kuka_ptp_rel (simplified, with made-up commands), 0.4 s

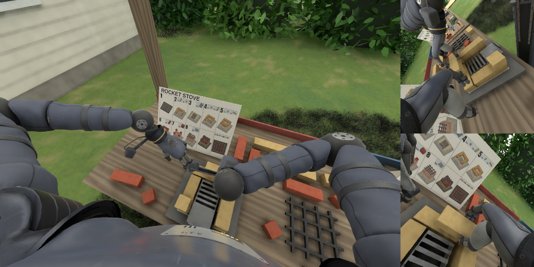R joints 72 18 -106 135 33 -111 125, 336 -34 937, -1 0 -100, 98 -17 -1, 42, tips 15 18 124, 24 75 126, 6 75 125, -10 43 56, -22 41 51. L joints 89 64 -114 127 104 -43 -50, 338 158 951, 0 0 -100, 16 99 0, 61, tips 15 -8 125, 24 -85 126, 6 -85 126, -10 -40 66, -21 -39 59. Torso joints 761. Base. Camera 123 15 1464, 59 12 -80, 21 -98 0

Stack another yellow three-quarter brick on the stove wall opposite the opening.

R: PTP_REL {A1 0.31, A2 -0.76, A3 -5.63, A4 -2.56, A5 -2.55, A6 3.98, A7 2.83}
R: GRIP(26.5)
R: SET_thumb({thumb_x -0.4, thumb_y -4.0, thumb_z 2.5})
R: SET_index({index_x 0.0, index_y 2.9, index_z 1.0})
R: SET_middle({middle_x 0.4, middle_y 2.1, middle_z 1.0})
L: PTP_REL {A1 0.04, A2 -0.04, A3 0.00, A4 0.07, A5 -0.09, A6 0.00, A7 0.16}
L: GRIP(60.8)
